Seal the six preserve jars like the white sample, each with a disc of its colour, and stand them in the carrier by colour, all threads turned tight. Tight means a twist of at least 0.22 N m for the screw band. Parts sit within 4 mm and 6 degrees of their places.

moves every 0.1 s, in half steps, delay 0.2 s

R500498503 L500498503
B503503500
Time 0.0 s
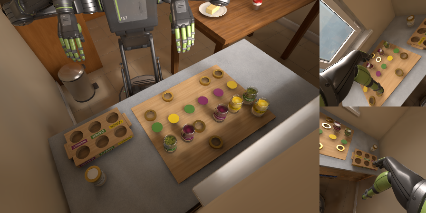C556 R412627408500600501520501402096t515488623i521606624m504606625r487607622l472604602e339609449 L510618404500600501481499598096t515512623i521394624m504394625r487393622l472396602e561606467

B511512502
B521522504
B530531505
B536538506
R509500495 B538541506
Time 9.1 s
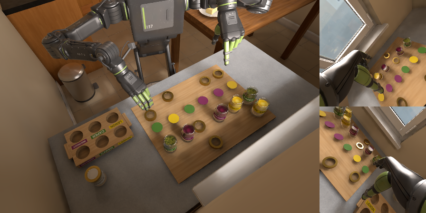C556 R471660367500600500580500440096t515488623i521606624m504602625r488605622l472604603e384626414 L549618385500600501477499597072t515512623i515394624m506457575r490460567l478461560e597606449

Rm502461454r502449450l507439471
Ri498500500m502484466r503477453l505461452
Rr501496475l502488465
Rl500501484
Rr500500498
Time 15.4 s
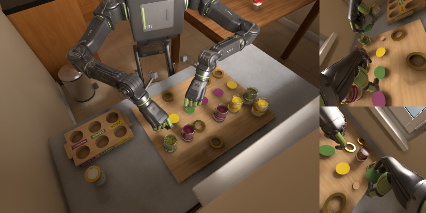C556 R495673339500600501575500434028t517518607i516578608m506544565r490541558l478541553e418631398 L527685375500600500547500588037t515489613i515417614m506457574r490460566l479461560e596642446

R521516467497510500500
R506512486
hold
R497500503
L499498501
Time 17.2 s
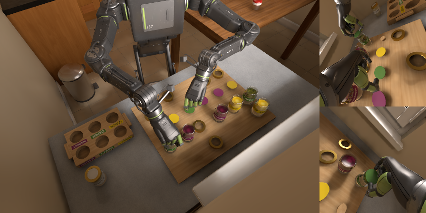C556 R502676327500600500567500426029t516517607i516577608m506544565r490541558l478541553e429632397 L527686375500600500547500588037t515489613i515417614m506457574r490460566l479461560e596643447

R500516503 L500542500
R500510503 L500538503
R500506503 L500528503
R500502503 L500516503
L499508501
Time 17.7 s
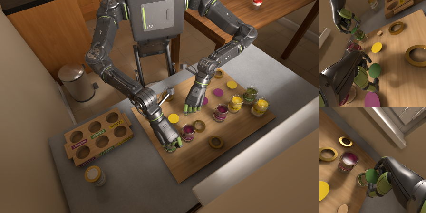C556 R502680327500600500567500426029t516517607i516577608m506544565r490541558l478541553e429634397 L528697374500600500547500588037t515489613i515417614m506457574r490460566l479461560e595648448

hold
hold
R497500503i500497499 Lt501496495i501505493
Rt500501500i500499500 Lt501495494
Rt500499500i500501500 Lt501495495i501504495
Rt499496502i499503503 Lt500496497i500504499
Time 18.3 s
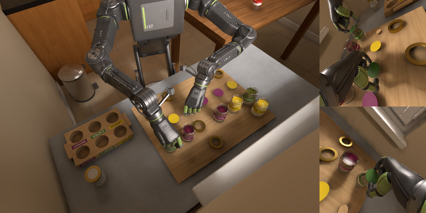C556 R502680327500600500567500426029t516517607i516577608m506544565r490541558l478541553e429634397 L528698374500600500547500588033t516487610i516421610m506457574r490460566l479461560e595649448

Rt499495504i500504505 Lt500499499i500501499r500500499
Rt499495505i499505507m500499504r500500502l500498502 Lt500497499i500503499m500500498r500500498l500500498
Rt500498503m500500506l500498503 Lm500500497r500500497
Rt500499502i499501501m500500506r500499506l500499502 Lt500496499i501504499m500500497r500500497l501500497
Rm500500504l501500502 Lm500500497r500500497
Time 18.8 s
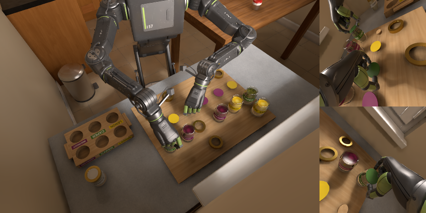C556 R502681327500600500567500426037t515511612i515583614m506544568r490541559l478540554e429634397 L528698374500600500547500588028t516483607i516423607m506457573r490460565l479461559e595649448

Rm500500503r500499505 Lm500500497r500500497l501500498
Rr500500502l501500502 Lm500500497r500500497l500500498
Rr500500502
Rl500500502 Li500505499m500499498r499499498l500499498
R500494503 L500496503
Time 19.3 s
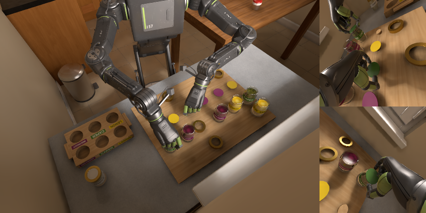C556 R502681327500600500567500426037t515511613i515583614m506544574r490540565l479539557e429634397 L528698374500600500547500588028t517482607i516422607m506457567r491460560l479461555e595649448

R500482503l500500502 L500482503
R503466506 L503462503m500500499r500499499l500499499e506476495
R512452522500502500500 L517434506500498500500
R526446542500504500500 L538412511
R548460568500508500500 L567412516500498500500
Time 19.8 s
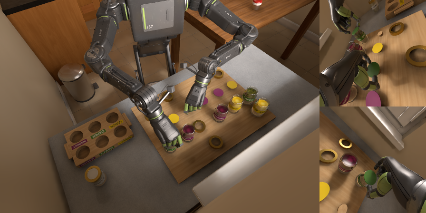C556 R503675329500600500566500425037t515511613i515583614m506544574r490540566l478539560e429631397 L529690375500600500546500589028t517482607i516422608m506456566r490458558l478459553e597644448

R564484591500510500500e507486499 L594430521501496501500
R573504601500512500500e520488498 L611450522501496501500
R572514600500514500500 L618468523500496500500
R571524601501514501500 L621480523500496500500e539482568
R569526600501514501500 L621488523501496499500
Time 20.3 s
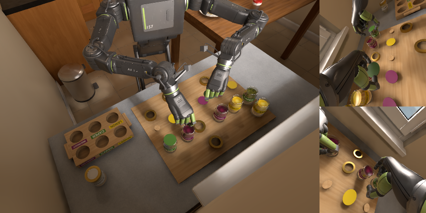C556 R520672352500600499559500419037t515511613i515583614m506544574r490540566l478539560e431627396 L555673380500600499544501590028t517482607i516422608m506456565r490458558l478459553e610636463

R568530598501514499500 L621496523501496499500
R567534597501514499500 L621504523500496500500
R563534590500512500500 L613508523500496500500
R556534582500508500500 L600512521
R537526556500504500500 L570510513500498500500
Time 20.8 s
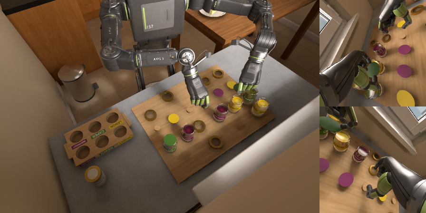C556 R539681379500600500548500412037t515511613i515583614m506544574r490540566l478539560e449632398 L589673387500600500540500592028t517482607i516422608m506456565r490458558l478459553e617634481

R520518533500502500500 L541508508
R507508513 L515506505
R498502504 Lt499498500i501505499
hold
hold
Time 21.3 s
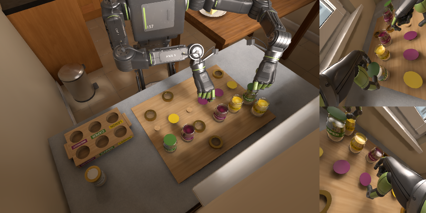C556 R545685387500600500546500411037t515511613i515583614m506544574r490540566l478539560e456635400 L601676389499600500539500592028t516482607i516423608m506456565r490458558l478459553e618634484

hold
hold
hold
L494496500
hold
hold
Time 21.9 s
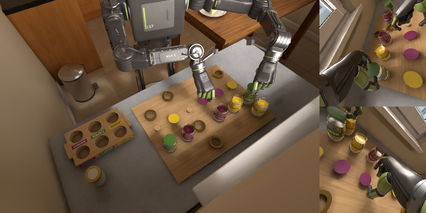C556 R545685387500600500546500411037t515511613i515583614m506544574r490540566l478539560e456635400 L601676389500600500539500592028t516483607i516423608m506456565r490458558l478459553e618634484

hold
R499512501 L501506499
R499528501e506510503 L504514496
R497538503 L502518496
R497540503 L499514499
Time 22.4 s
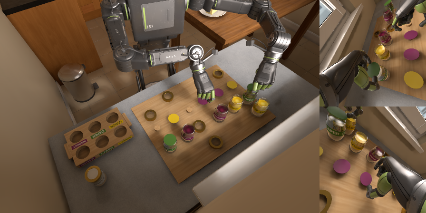C556 R545689387500600500546500411037t515511613i515583614m506544574r490540566l478539560e456636400 L601678388500600500539500592028t516483607i516423608m506456565r490458558l478459553e617635484

R497534503 L497510503
R499524501 L497506503
R499514501
R497508503
hold
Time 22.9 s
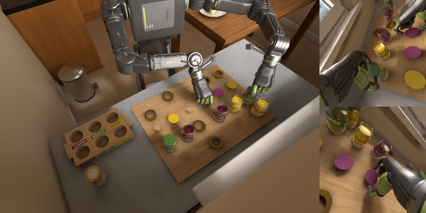C556 R545697387500600500546500411037t515511613i515583614m506544574r490540566l478539560e456641401 L601680388500600500539500592028t516483607i516423608m506456565r490458558l478459553e617636484

hold
Rt501504495i501495493 Li500503499
Rt501505494 Lt500499500i500501500
Rt501505495i501496496 Lt500501500i500499500
Rt501504497i501496499 Lt499504502i499497503
Rt500501499i500499499 Lt499506505i499495506
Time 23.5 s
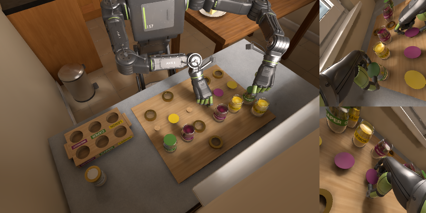C556 R545698387500600500546500411031t516515608i516578608m506544574r490540566l478539560e456641401 L601680388500600500539500592028t516483607i516423608m506456565r490458558l478459553e617636484

R499498501t500503500i500497499m500500498r500500497l501500498 Lt499507507i499495506m500501504r500500502l500501502
Rm500500497 Lt499507506m500500506l500502503
Rt500504499i500496499m500500497r500500497l501500497 Lt499506505m500500506r500503504l500501502
Rm500500497r500500497 Lm500500504r500502504l500500502
Rm500500497r500500497l500500498 Lt500503503m500500503
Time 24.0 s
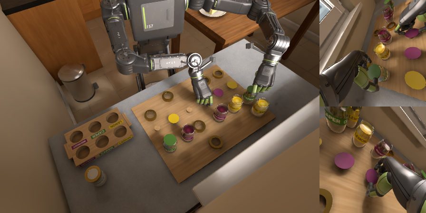C556 R545697388500600500546500411028t516517607i516577607m506544572r490540564l479540558e456641401 L601679388500600500539500592037t514489612i515417614m506456570r490459560l478460555e617635483

Ri501495499m500500497r500500497l500500498 Lr500500502l501500502
Lt502500502r500500502
Rm500500497r500501498l500501498 Lt503500501l500500502
Lt504500501r500499501l500500502
Lr500499501
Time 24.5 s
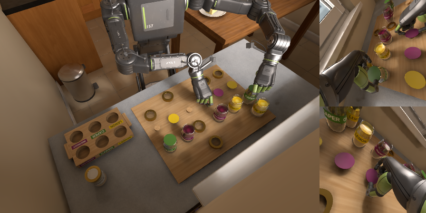C556 R545697388500600500546500411028t516518607i516577607m506544567r490540560l479540554e456641401 L601679388500600500539500592039t513491614i515417614m506456574r490461565l479460558e617635483

R499500499r500501499 Lt502500501
Ll501501500
hold
Lt501500501
hold
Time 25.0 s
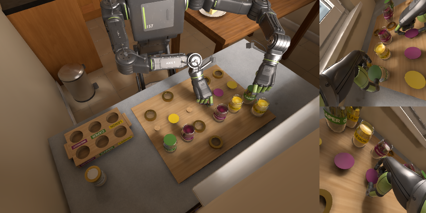C556 R545697387500600500546500411028t516518607i516577607m506544565r490541558l478541553e456641401 L601679388500600500539499592038t516490613i515417614m506456574r490460566l479461559e617635483

hold
hold
R500482500 L497498503
R499460499500498500500 L497484506
R503426494500490500500e495454491 L488470519
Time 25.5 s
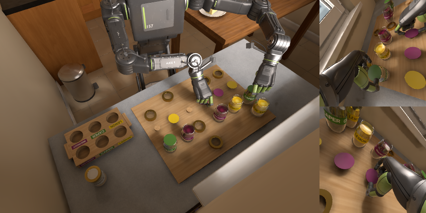C556 R545697387500600500546500411028t516518607i516577607m506544565r490541558l478541553e456640401 L601679388500600501539499592037t516489613i515417614m506456574r490460566l479461559e617635483

R510400485500480500500 L475466540497502500500t499500499
R527398461500472500500 L458482567499506499500
R541418439501468499500 L445508585500508500500
R550456425501472499500 L450530581501508501500
R552490421500476500500 L458544567501508501500
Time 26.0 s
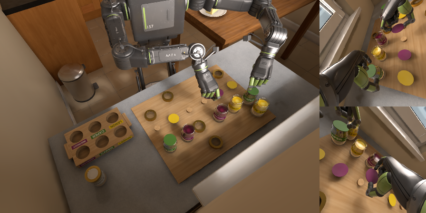C556 R550676380499600500560500420028t516518607i516577607m506544565r490541558l478541553e458628400 L595674398501600500542500591038t516489613i515417614m506456574r490460566l479461559e619632495

R541510436499482499500 L470544544501506501500
R525518460499490499500 L484534524
R509516480499496499500 L490520510500502500500
R502506496
R499500501 L497498503
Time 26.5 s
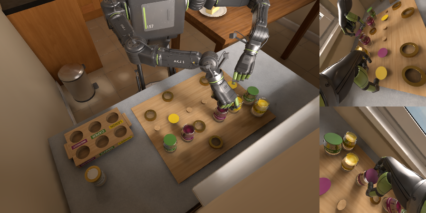C556 R561675364499600501573501432028t516518607i516577608m506544565r490541558l478541553e470630406 L587685411500600500546500589038t515490613i515417614m506456574r490460566l479461559e619631503

R497498503499500499500 L499498501
hold
hold
hold
hold
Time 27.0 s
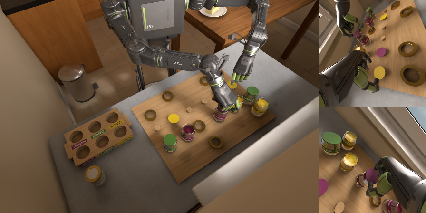C556 R561676364500600500573500432028t516518607i516577608m506544565r490541558l478541553e470630406 L587685411500600500547500588038t515490613i515417614m506456574r490460566l479461559e619631503

hold
hold
R496496504
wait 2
R496506501 L499510501
R496516504 L499526501
R496520504 L500538503
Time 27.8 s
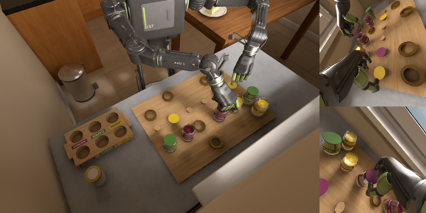C556 R561676364500600500573500432028t516518607i516577608m506544565r490541558l478541553e470630405 L587686411500600500547500588038t515490613i515417614m506456574r490460566l479461559e619631503

R497516503 L501540501
R497510503 L500534503
R497506503 L497522503
L496514501
L497506500
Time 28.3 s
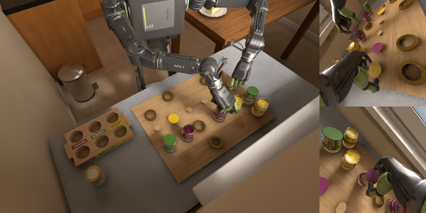C556 R561680364500600500573500432028t516518607i516577607m506544565r490541558l478541553e469633405 L587696412500600500547500588038t515490613i515417614m506456574r490460566l479461559e619633503

hold
L499498501
Rt499502499i500496499 Lt500496495i501505493
Rt500501500i500499500 Lt501495494
Rt500499500i500501500 Lt501495495i501504495
Rt500497502i500503504 Lt500496497i500504499
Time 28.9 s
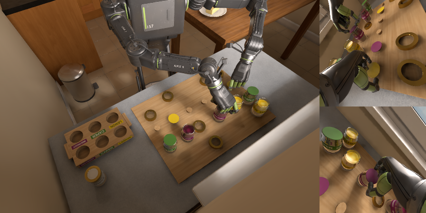C556 R561680364500600500573500432028t516518607i516578607m506544565r490541558l478541553e469633405 L587697411500600500547500588032t516486609i516422609m506456574r490460566l479461559e619634502

Rt499495505i499504507 Lt500498499i500501500
Rt499494506i499504508m500499504r500499503l500499502 Lt500496499i500503499m500500498r500500498l500499499
Ri499506507m500500506r500499504l501498503 Li500504498m500500497r500500497l500500497
Ri499508506m500500506r500499504l501498503 Lt500496499i501505499m500500497r500500497
Ri499508505m500500504r500500504l501499503 Lm500500497r500500497l500500497
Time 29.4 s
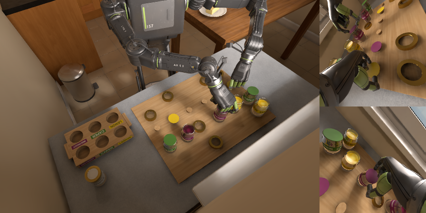C556 R561679365501600499573499432035t515511613i516580613m507543569r490540561l479539555e469632405 L587697412500600500547500588028t516483607i516423608m506456572r490460564l479461558e619634502

Ri499506504m500500503r500500502l500500502 Lm500500497r500500497
Ri500498498r500500502 Lm500500497r500500497l501499498
Ri501496496r500500502l500500501
Ri501496496 Lm500500497r500499498l500499498
Rl500501501
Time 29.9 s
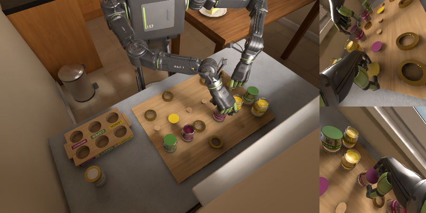C556 R561681364500600500573500432038t515511613i515584616m506544574r490540565l479539558e469633405 L587697411500600500547500588028t516482607i516423608m506456568r490460560l479460554e619634502

hold
R497490500 L497492503r499499499
R497478503 L497478503
R498462510e504476499 L500452497
R501450524500498500500e500468497 L503422489e503480497
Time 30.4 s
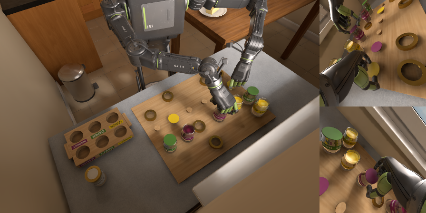C556 R561679364500600500573500432037t515511613i515583614m506544574r490540566l479539559e469632405 L587695412500600500547500588028t516482607i516423608m506456565r490458558l478459553e619633503

R504458551500496500500 L512408475e502482482
R509476582500494500500 L524404453e500498459
R513502601500494500500 L533418433e496508432
R515522607500494500500 L543434418e491508415
R513540598500494500500 L551458408e486504409
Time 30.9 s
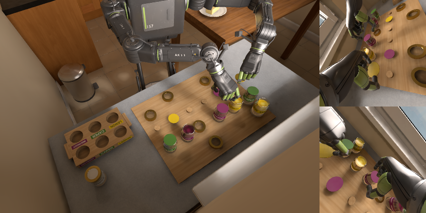C556 R563671381500600500576500435037t515511613i515583614m506544574r490540566l479539559e467627404 L593673401500600500547500588028t516482607i516423608m506456565r490458558l478459553e619631494

R510550584500494500500 L554478400
R505550558501494501500 L551498405499500499500
R502536531 L542520416
R498522513 L530532439
R497508503 L516532468
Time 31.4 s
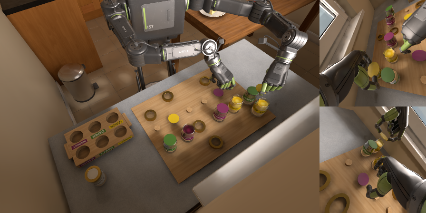C556 R566684400500600500579500438037t515511613i515583614m506544574r490540566l479539559e469634405 L607670376499600501547500588028t516482607i516423608m506456565r490458558l478459553e613633468

L507522490
hold
hold
hold
L497500500
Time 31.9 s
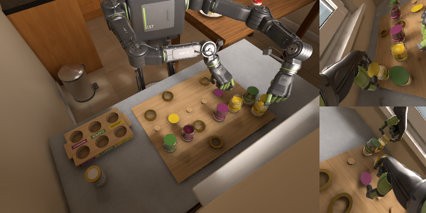C556 R566685400500600500579500438037t515511613i515583614m506544574r490540566l479539559e469634405 L610675371500600500547500588028t516482607i516423608m506456565r490458558l478459553e610635464

hold
L497498503
hold
R497498503
R497506503 L496502501
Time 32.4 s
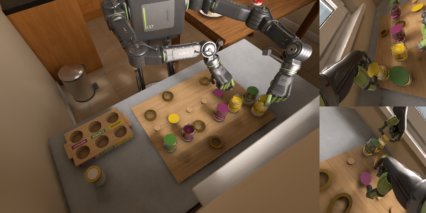C556 R566685400500600500579500438037t515511613i515583614m506544574r490540566l479539559e469634405 L610675371500600500547500588028t516482607i516423608m506456565r490458558l478459553e610635464

R499520501 L494512503
R500532500 L494518503
R500540500 L497518503
R499538501 L499512501
R497532500 L497508503
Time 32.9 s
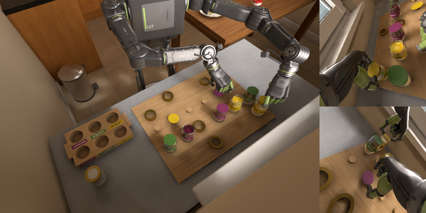C556 R566692400499600500579501438037t515511613i515583614m506544574r490540566l479539559e469638406 L610679371500600500547500588028t516482607i516423608m506456565r490458558l478459553e610636464

R499520501 L496502501
R497510503e501522507
R499502501e501520507
R497502500
hold
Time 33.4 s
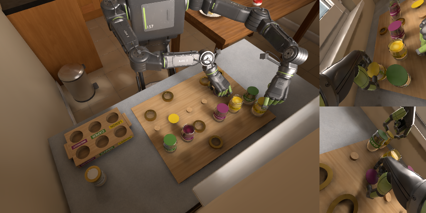C556 R566698400500600500579500438037t515511613i515583614m506544574r490540566l479539559e469644407 L610680371500600500547500588028t516482607i516423608m506456565r490458558l478459553e610637464

L497500503
Rt501505494i501495494 Lt500499500i500503499
Lt501500500i500501500
Rt500504495i500496495 Lt500502501i500498501
Rt499499502i499500501 Lt499504503i499495504
R497496503t500501503i500498501m500500498r500500498l500500499 Lt498506505i499495506m500500502r500500502l500500502
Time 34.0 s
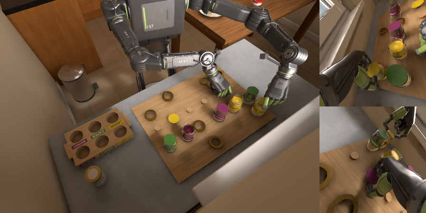C556 R566698399500600500579500438031t516515608i516578608m506544574r490540566l479539559e469644408 L610681371500600500547500588028t516483607i516423608m506456565r490458558l478459553e610637464

Rt500503501i500496499m500500497r500500497l500500497 Lt499504504i499496505m500501505l501502503
Rt501504498i501496497m500500497r500500497l501500497 Lt500502503m500500506l501502503
Rm500500497r500500497 Lt500501502m500500505r500500502l501501503
Rt500503497i500498499m500500497r500500497l501501498 Lm500500504
Rt500502498m500500497r500500497l500500498 Lr500500502l500500502
